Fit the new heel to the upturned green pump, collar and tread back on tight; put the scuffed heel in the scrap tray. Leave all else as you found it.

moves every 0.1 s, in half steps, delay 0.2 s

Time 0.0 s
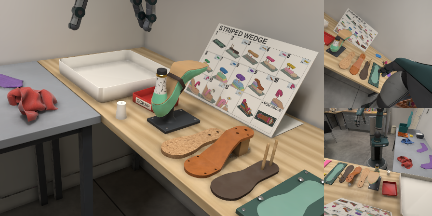C526 R481531388500600501592500539096t515488623i521606624m504606625e379510340

hold
Rm500498500
Ri498500500m500481499
Ri496500500m500456485
Ri495500500m501444462
Rm502457456
Ri498500500m502481468
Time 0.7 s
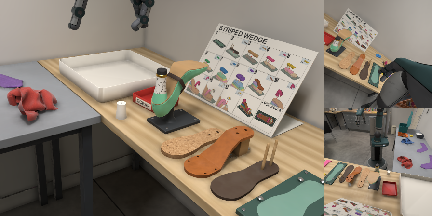C526 R481531388500600501592500539081t515488623i518606624m504563611e379510341

hold
Rm501498493
Rt500501500i499499500m500500495
R504506514502498501500t500511501i499489501
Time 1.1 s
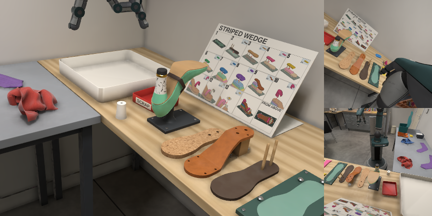C526 R481531388500600501592500539072t515488623i516605624m506544578e379510341

R511516536503496503500t500514501
R520526559506496502500t500515501i500485501
R526534580509496502500t500513500i500487500
R527540592510496503500t500506501i500494501
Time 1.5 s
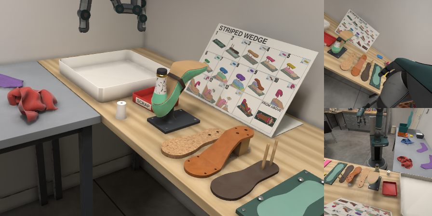C526 R482534393499600502592501540055t515499624i515595625m506544575e381509341

R529542599512498505500t501521499i502480499m500500497
R529542599513502506500t500507500i501493500m500500499
R529542599515504505500t501522497i502479497m500500498
R529542599515504505500t499494500i499507500m500500502
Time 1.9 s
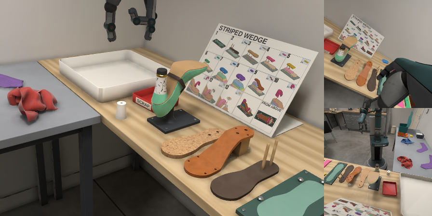C526 R489543414495599510591501541027t516518625i516575625m506544573e394508347

R526542599515506505500
R527542600517508504500
R529542599517508504500
R527542597517508504500
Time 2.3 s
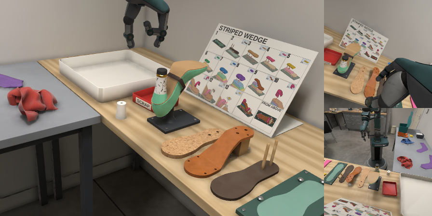C526 R495552435491598520593501538034t515514625i515581625m506544574e405509356

R527542597516508503500
R527542597516506503500
R530542597513506503500
R528540593513504503500
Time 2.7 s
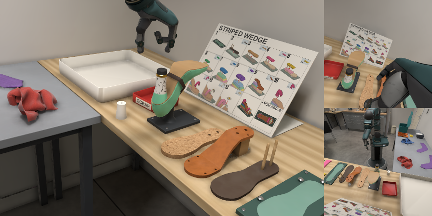C526 R501560455489595530594500533036t515512625i515582625m506544575e416513367

R525536585511504502500
R520534572510502501500
R516532558507502501500
R510532543507502501500
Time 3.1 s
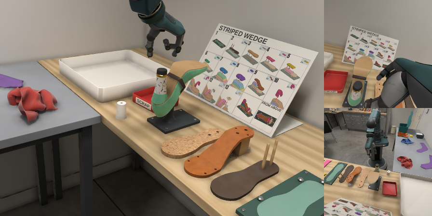C526 R507568473488592537595500531036t515512625i515582625m506544575e425520378

R505532525
R501526511
hold
hold
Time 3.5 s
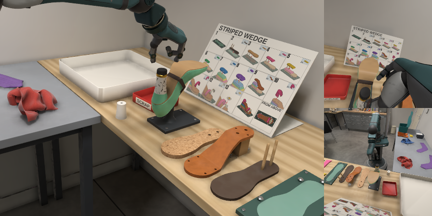C526 R508574479487591540595500530036t515512625i515582625m506544575e427523382

hold
R499502502t501503500i500499500
R498516506t501507500i500495500
R497528513500498500500t500506500
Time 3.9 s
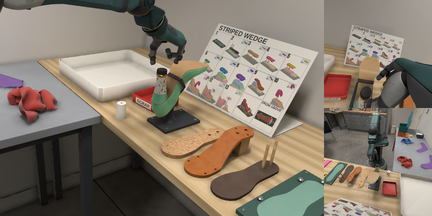C526 R508575480487591540595500530036t515512625i515582625m506544575e427524382

R497534516t500505500i500495500
R495532515500498500500t500504500i500495500
R495526512i500495500
R496518507t500504500i500495500
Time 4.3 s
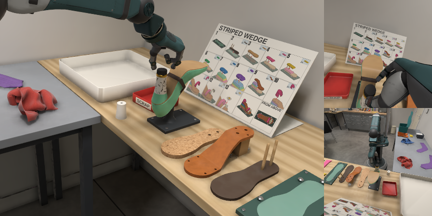C526 R507582482487591540595500531026t515519625i515576625m506544575e428525384

R499508504t500504500i500495500
R499502502t500504500i500495500
Rt500505500i500495500
Rt500505500i500495500
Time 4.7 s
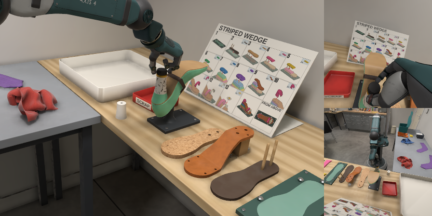C526 R507584484487591540595500532020t516523625i515570626m506544575e429526385

Rt500505500i500495500
R500500500t500501499i500498499
Rt500511497i501489497m500500498
Rt501521494i503479493m500500497
Rt502527491i504473490
Rm500500497
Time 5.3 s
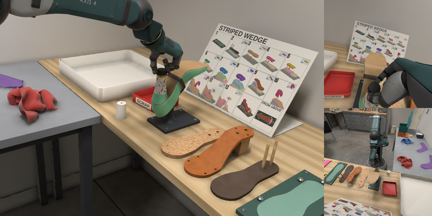C526 R507584484486591540595500532013t515527624i515566625m506544574e429526385

Rt503527490m500500497
Ri505474490m500500497
R500500500498498499500m500500497
R500498500494494498500
R502498504490488497500i500473489m500500497
R500496506485482493500
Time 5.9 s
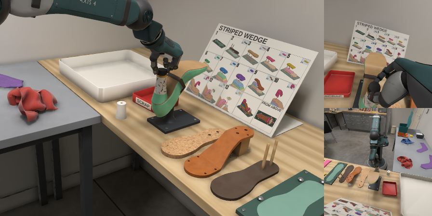C526 R507584483486591539594500533011t515529624i521566626m506544568e429526385

R499496507482476490500t506526491m500500497
R499496510479472487500t509525491i491474488m500500497
R499496510479470487500t513524492i490474488
R498496509480470486500t514524491i490473487m500501498
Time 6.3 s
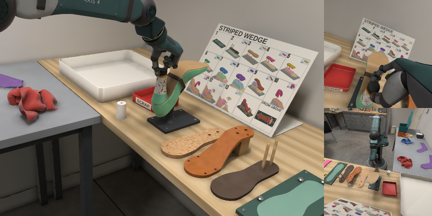C526 R507584483486595528590501543008t510531623i530562625m506544566e430528387

R496498507483468486500t515525490
R496500505483468486500i500473489
R496500505485470487500t508528490i502475490
R493500505488476487500
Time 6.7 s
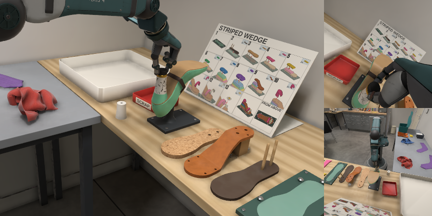C526 R507584484492599509577500564012t519527624i517565625m506545563e433532391

R495500503492482491500t501527490i504476491
R493500505494490495500
hold
Rt498526491
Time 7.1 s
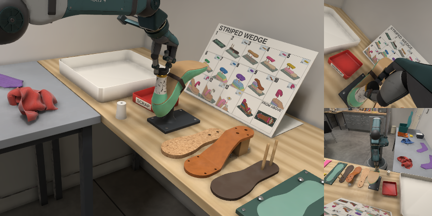C526 R507584484500600501566500575012t523528624i515565625m506545563e433533392

R496500502500500500500
hold
hold
R500500500t498526491i505474490
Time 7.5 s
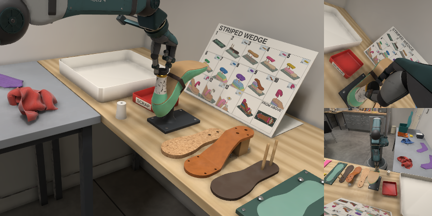C526 R507584484500600500565500576012t522528624i515565625m506545563e433533392

hold
hold
hold
R500500500
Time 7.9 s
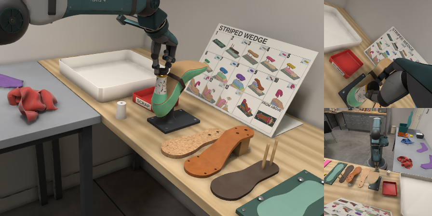C526 R507584484500600500565500576012t519528624i519565626m506545563e433533392

hold
hold
hold
Rt502526491
Rt501513496i499487496
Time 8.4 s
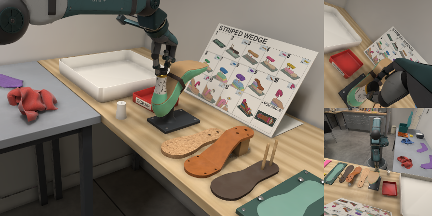C526 R507584484500600500565500576013t518528625i520565626m506545563e433533392

Rt500499500i500501500
Rt500498500i501502500
Rt500496500i501504500
Rt499489500i500510500m500499503
Rt498490500i497511500m500498507
Rt498494500i496506500m500498507
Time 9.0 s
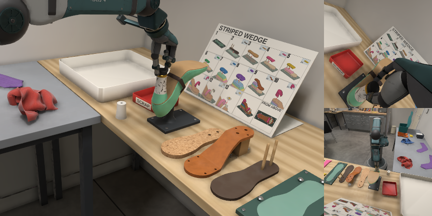C526 R507584484500600500565500576020t517523625i520570626m506545563e433533392

Rt499499500m500499507
R499500502503504503500m500500505
R499500502506510505500i499499500m500501504
R497500500506514508500
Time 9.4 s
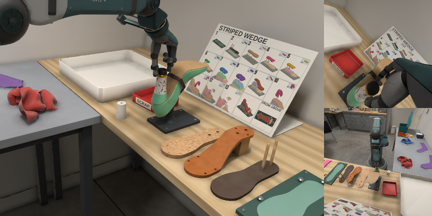C526 R507584484500600501566500575028t516517625i516577626m506543572e433533392

R498500499508516509500
R501500498512520510500
R503500497515526513500t499501500
R502500494518530513500
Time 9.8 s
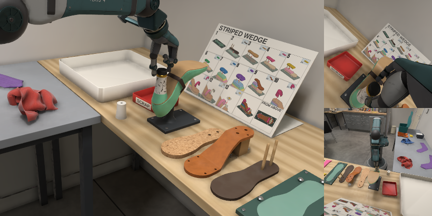C526 R507584484495600506573500568028t516517625i516576626m506544574e433532392

R502502494519530514500
R502500494521530513500
R502500494522528511500
R501502493521526510500
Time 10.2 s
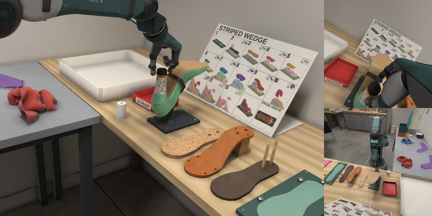C526 R507584484488597521586500551027t515518625i516576626m506544574e432530389

R500502494521524510500
R501502496516518506500
R501500498509508502500
hold
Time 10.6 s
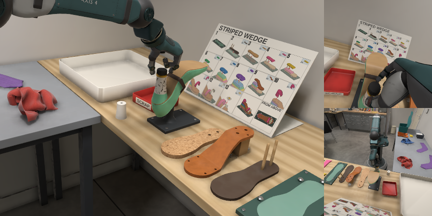C526 R507584484486592538594500534027t515518625i516576626m506544574e429526386

hold
Rt500502500i499498500
Rt500506500i499494500
Ri500493500
R502502501t500505500i500492500
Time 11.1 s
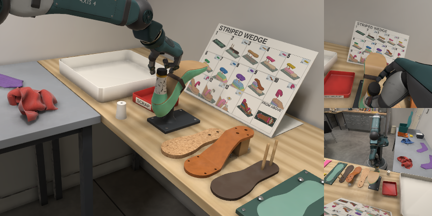C526 R507584484487591540595500532026t515519625i515575626m506544574e429526385

Rt500505500i500492500
Rt500505500i500493500
Rt500502500i501492500
Rt500507498i501491497
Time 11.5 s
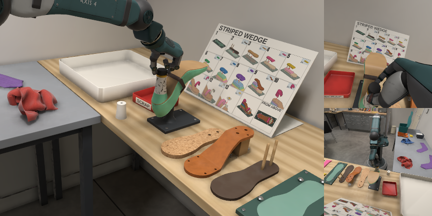C526 R507584484487591540595500532016t515524625i515566626m506544574e429526385

Rt502519494i504479492m500500497
Rt503531488i505470486
Rt504533487i506468485m500500497
Rm500500497
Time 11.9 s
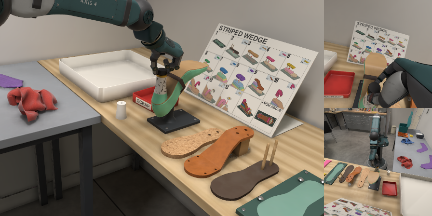C526 R507584484487591540595500532013t515526624i517564626m506544572e429526385

Rm500500497
Rm500500497
Rm500500497
R500500500497498500500
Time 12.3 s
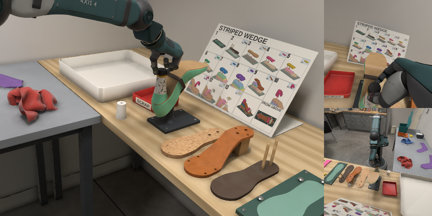C526 R507584484487591540595500532012t515527624i515564625m507544569e429526385

R500498500491492498500m500500497
R499498502485486495500
R499498504482478493500m500500497
R499498504479474490500
R499498504478472489500
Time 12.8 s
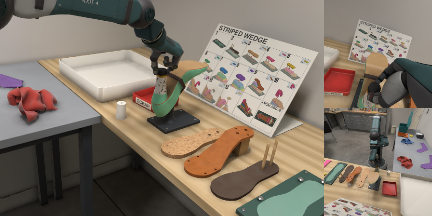C526 R507584484486593534593500537012t516527624i515564625m507544565e430527387

R496498505479472487500
R496498505482470487500
R496498505482470487500
R496498505483470486500
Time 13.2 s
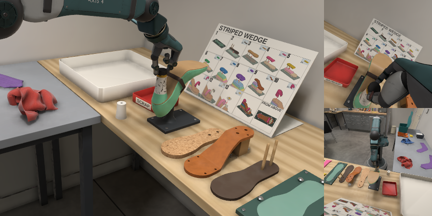C526 R507584484489598517584500555012t517527624i515564625m507544563e432530390

R496498505485472487500
R496498502488478490500
R496500502492486493500t500532488m500501499
hold
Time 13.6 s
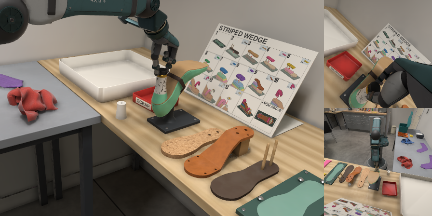C526 R507584484497600503570500572012t517527624i515564625m507544563e433533392

hold
R500500500500500500500
hold
hold
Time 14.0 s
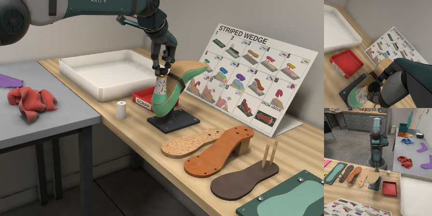C526 R507584485500600500565500576013t516527624i515564625m507545562e433533393

Rt501517495i503483494
Rt500501500i500499500
Rt500498500i500502500
Rt500496500i500504500
Rt500494500i500507500m500500502
Rm500499506
